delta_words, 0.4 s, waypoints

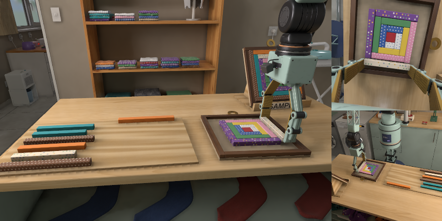R 368 340 642, 0 100 0, -4 0 100, 148. Base. Camera 371, 0 40 92, 100 0 0

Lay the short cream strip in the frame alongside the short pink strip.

R left 3 down 10 ccw 1 open 10 B500499500
